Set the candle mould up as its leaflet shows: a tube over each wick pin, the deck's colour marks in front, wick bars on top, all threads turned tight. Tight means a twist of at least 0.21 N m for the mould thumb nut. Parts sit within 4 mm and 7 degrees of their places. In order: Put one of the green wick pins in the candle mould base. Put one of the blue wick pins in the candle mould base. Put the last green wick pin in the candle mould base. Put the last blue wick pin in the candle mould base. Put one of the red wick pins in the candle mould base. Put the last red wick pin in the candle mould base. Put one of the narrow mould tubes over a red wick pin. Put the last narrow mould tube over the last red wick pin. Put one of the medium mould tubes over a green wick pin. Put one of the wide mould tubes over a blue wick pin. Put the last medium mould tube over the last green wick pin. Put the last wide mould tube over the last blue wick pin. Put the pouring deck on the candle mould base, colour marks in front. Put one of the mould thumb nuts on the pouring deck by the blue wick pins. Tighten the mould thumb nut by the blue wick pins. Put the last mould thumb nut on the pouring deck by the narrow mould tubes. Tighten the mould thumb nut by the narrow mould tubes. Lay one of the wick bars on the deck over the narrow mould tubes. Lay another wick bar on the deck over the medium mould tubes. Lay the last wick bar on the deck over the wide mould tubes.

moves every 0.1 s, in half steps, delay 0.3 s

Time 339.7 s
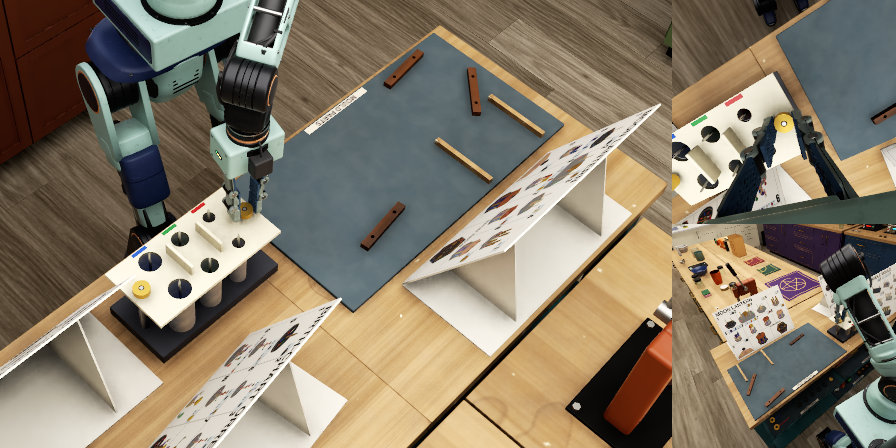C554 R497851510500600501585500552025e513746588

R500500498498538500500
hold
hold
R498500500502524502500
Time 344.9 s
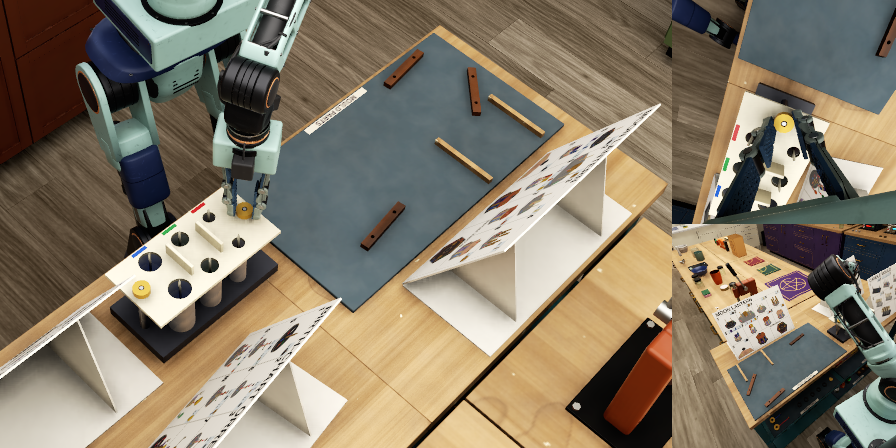C554 R497851510500600501599500485027e520752588

R498500500502500502509
hold
hold
R502500500500494500500
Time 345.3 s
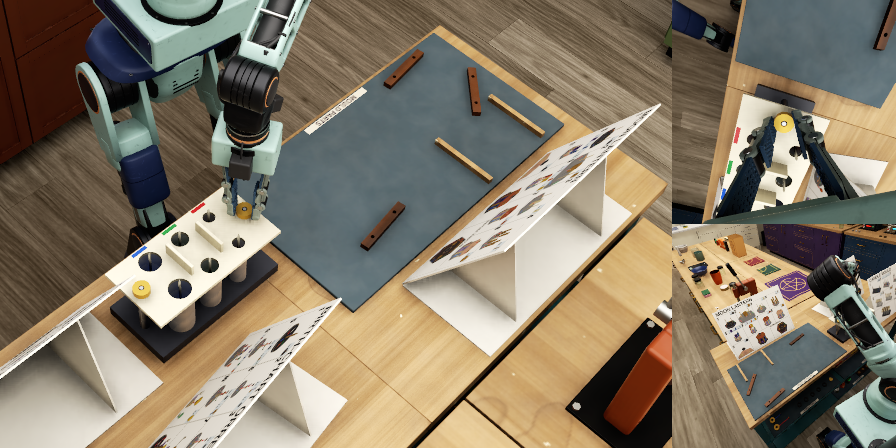C554 R496851510500600501599501484034e520752588

R502500500500460500500e492492502
R500500500500426500500
R500500500500412498500
R500498500500408498500
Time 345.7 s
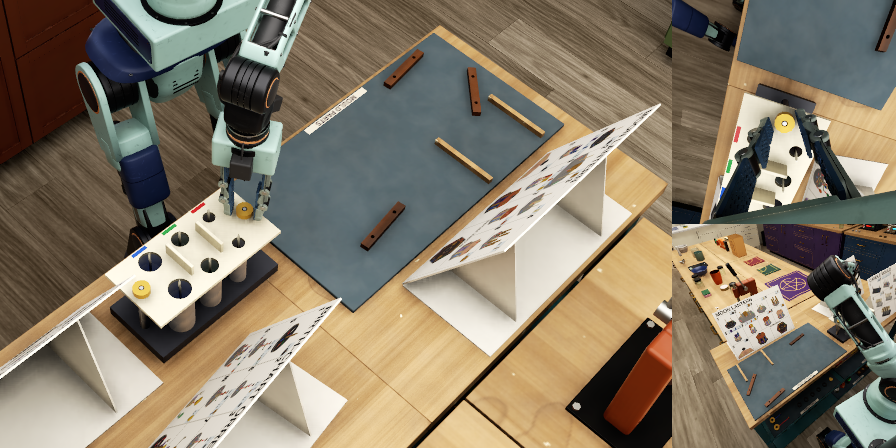C554 R497851510499600501600501497036e519751588

R500498500500408500500
R500500500500416500500
R500500500500446500500
R500500500
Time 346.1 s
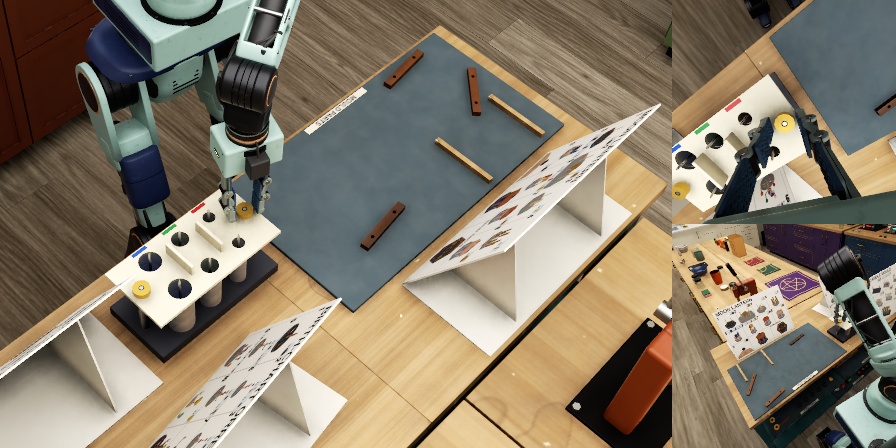C554 R496851510500600501580500560036e512745588

R500500500500498500500
hold
R500500500500500500481
hold
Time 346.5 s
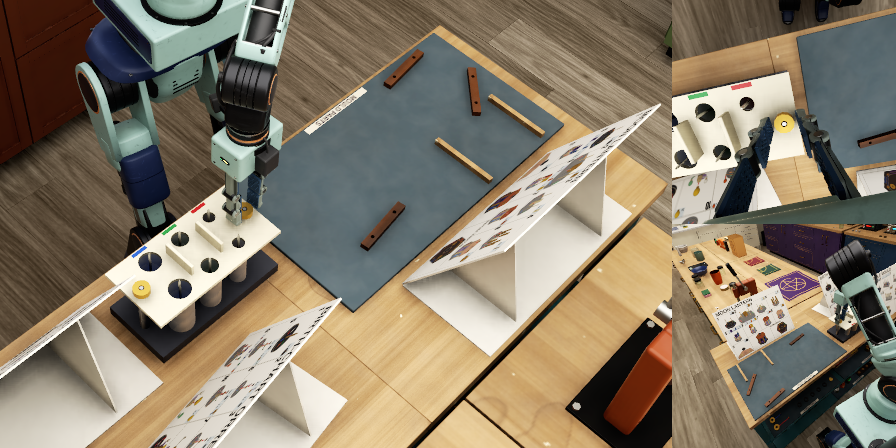C554 R496851510500600501563500578036e509744587

hold
hold
R500500500500506500500
R500500500500526500500
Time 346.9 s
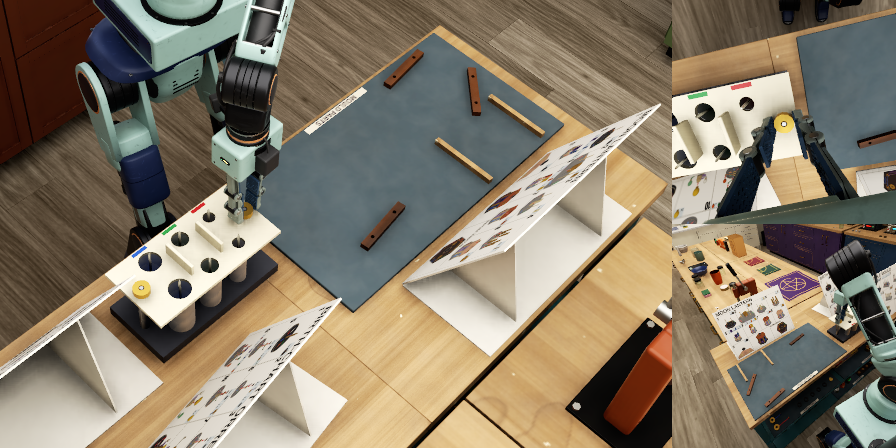C554 R496851510500600501563500578027e509744587

R500500500500548500500
R500500500500558500500
R500500500500556500500
R500500498498536500500
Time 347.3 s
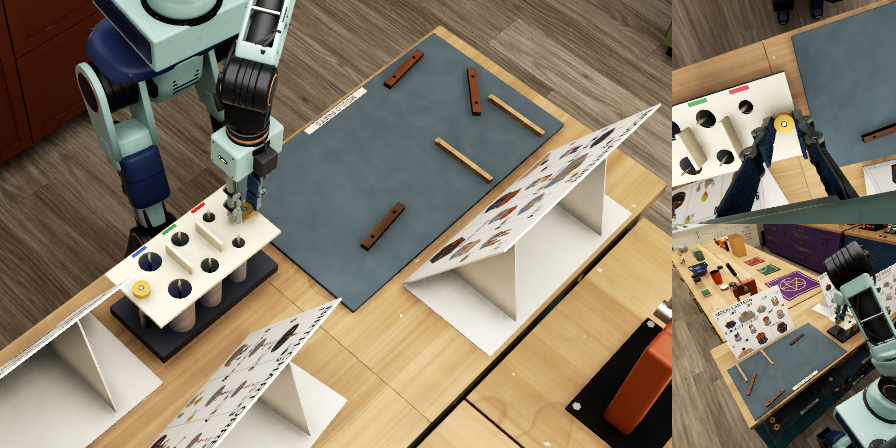C554 R497851510500600501576499565027e511745588

hold
hold
hold
hold
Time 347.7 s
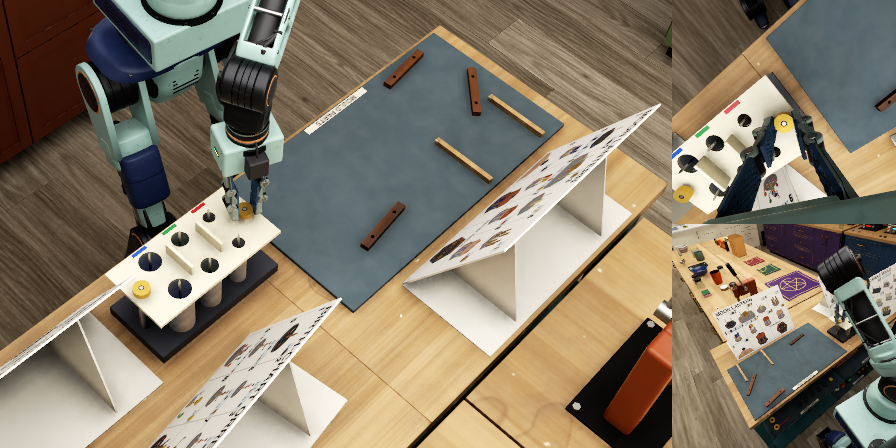C554 R497851510500600501591500542025e513747588

R500500500500526502500e518512501
R498500500500550502500
R500500500500562500500
R498500500500558500500
R498500500500536502500
R498500500500514502500
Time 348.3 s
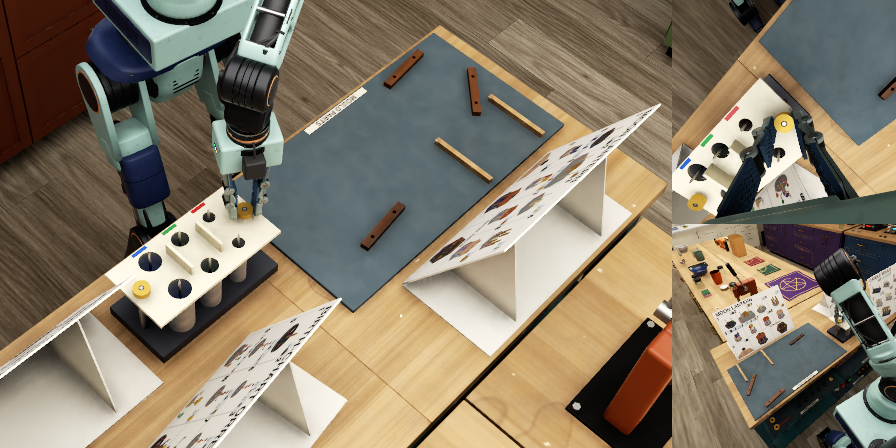C554 R497851510500600501598500520027e517749588

hold
hold
R498500500500500500510
R498500500500500500509
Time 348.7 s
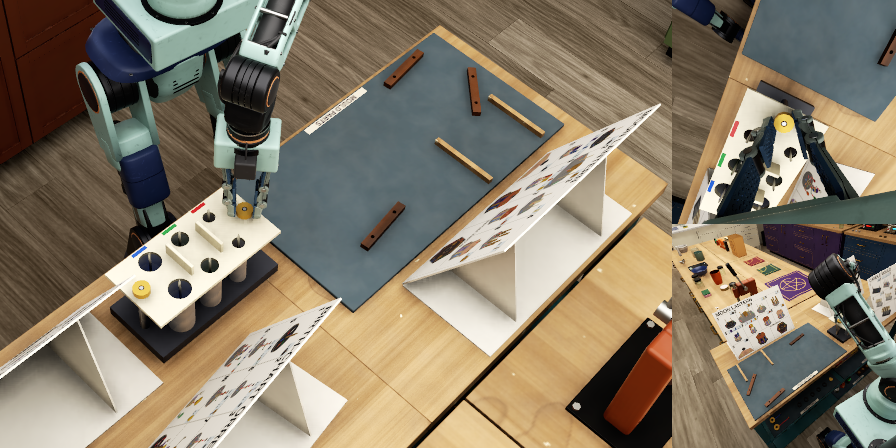C554 R497851510500600501600500498027e519751588

hold
hold
R502502500500480500500
R502500500500442500500
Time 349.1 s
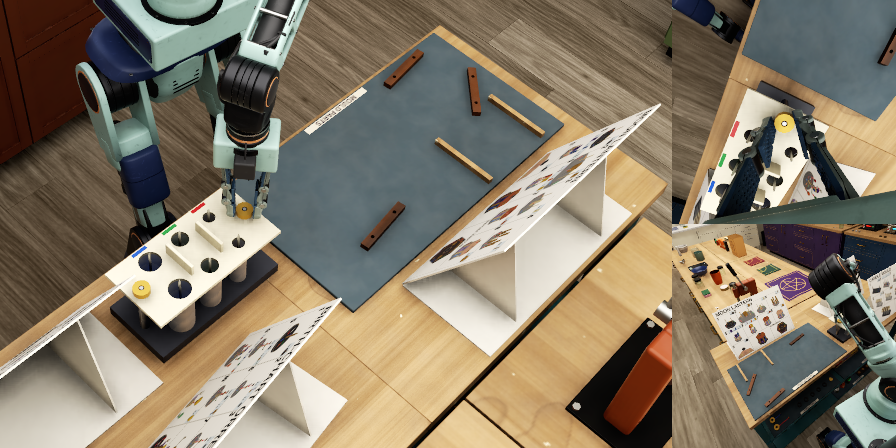C554 R496851510500600501600500498036e519751588

R500500500500416500500
R500500500500408500500
R500500500500408500500
R500498500502408500500
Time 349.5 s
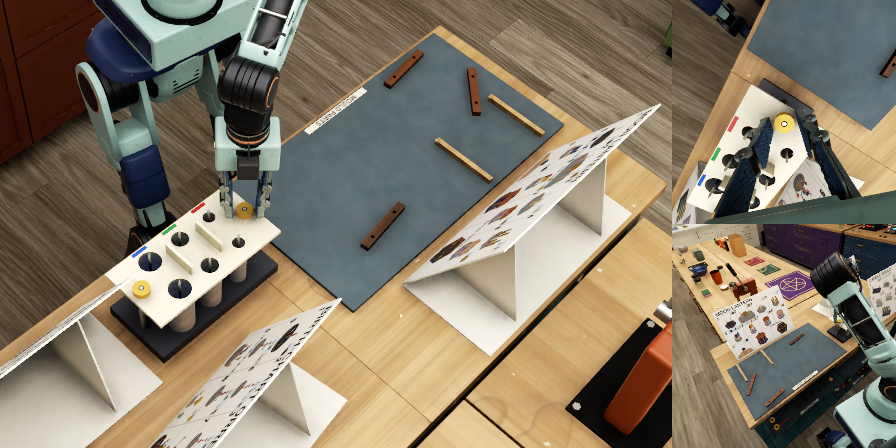C554 R497851510500600501597500526036e515747588

R500498500502430500500e478488495
R500500498500466498500
R502500500
hold
